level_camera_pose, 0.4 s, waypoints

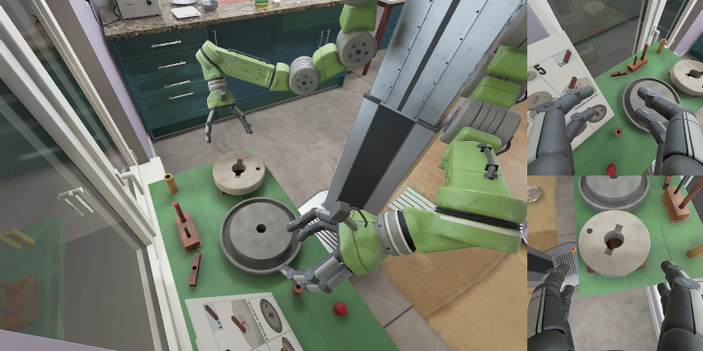R -114 544 650, 20 82 -54, -94 0 -34, 126, tips 18 -74 147, 18 74 147, -18 74 147, -18 -74 147. L 64 407 169, -74 66 11, 18 4 98, 62, tips 18 39 147, 18 -39 147, -18 -39 147, -18 39 147. Base. Camera 672, 1 76 65, 100 -1 0
R471636413520582446406500466126t500500500i500500500m500500500r500500500 L516602292426566511518504598062t500500500i500500500m500500500r500500500 B500500500

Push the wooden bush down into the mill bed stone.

R471636413520582446406500465126 L524614293441580510518500598062 B499499500
